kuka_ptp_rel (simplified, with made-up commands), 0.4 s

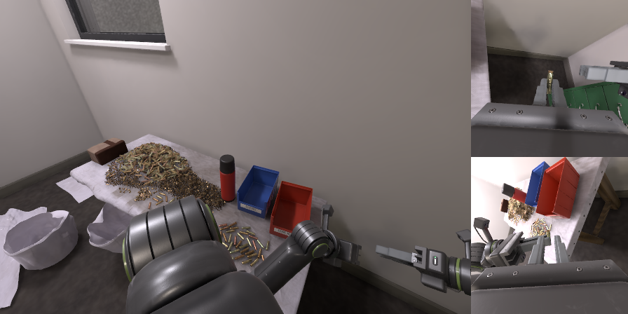R joints 49 -13 58 54 -94 -18, 571 138 261, -21 82 -53, 65 -29 -71, 17. L joints 4 -1 124 10 -77 30, 526 186 218, 77 -20 -61, 21 -82 53, 9. Torso joints 582. Camera 95 79 761, 37 73 -57, 89 -45 0

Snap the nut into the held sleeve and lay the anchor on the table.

R: PTP_REL {A1 0.03, A2 0.25, A3 0.08, A4 0.24, A5 -0.15, A6 0.02}
L: PTP_REL {A1 -5.27, A2 17.53, A3 1.40, A4 11.09, A5 0.21, A6 8.75}
L: GRIP(0.0)
